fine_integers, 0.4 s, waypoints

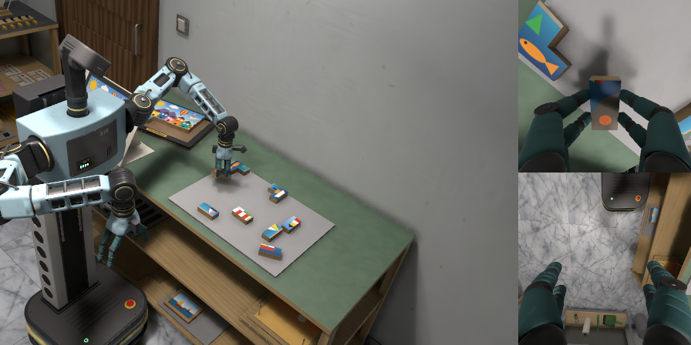R 461 -191 290, 0 0 -100, 0 100 0, 112, tips 19 -66 131, 19 66 131, -19 66 131, -19 -66 131. L 278 511 78, 0 0 -100, 65 -76 0, 34, tips 18 26 130, 19 -25 131, -19 -25 131, -19 26 131. Base. Camera 1186 -836 1301, -38 71 -59, 81 56 15
46125,-19134,29014,-3,-31391,2,11170,1858,-6585,13116,1857,6568,13122,-1857,6568,13122,-1857,-6569,13122,27826,51130,7830,29414,10970,26,3438,1840,2560,13037,1857,-2499,13088,-1857,-2510,13071,-1857,2558,13068,0,0,0

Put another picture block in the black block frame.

46133,-19154,28990,-4,-31394,12,11170,1858,-6583,13117,1857,6567,13123,-1857,6567,13123,-1857,-6567,13123,21176,55531,7213,31231,2909,-83,1952,1839,1732,12812,1857,-1095,12688,-1857,-1089,12667,-1857,1169,12710,-29,0,0
